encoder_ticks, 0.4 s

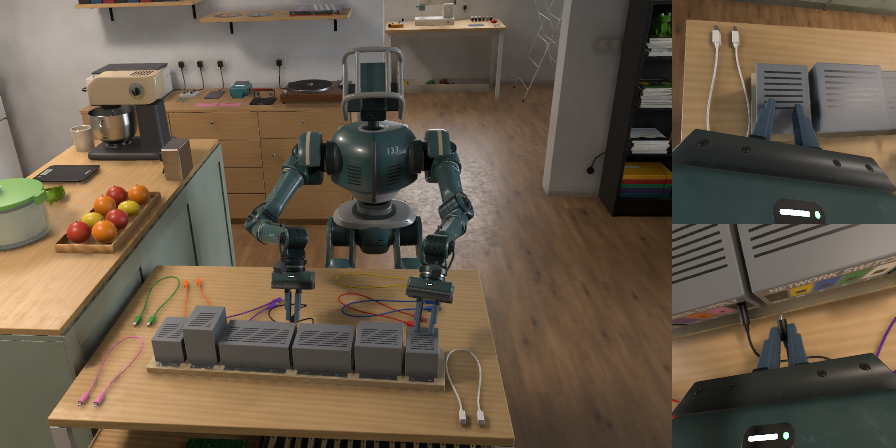R joints 61 27 -46 74 40 -85 36, 652 -224 71, 46 -3 -89, -10 -100 -2, 12. L joints 75 5 -45 35 43 -59 2, 766 117 111, 62 -19 -76, -30 -96 0, 25. Torso joints 303. Base. Camera 2034 -6 1020, -90 -6 -44, -5 100 -4
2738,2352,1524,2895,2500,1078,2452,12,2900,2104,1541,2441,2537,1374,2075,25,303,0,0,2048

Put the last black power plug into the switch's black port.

2739,2339,1520,2858,2492,1100,2444,0,2901,2086,1540,2389,2542,1392,2057,25,302,0,0,2048
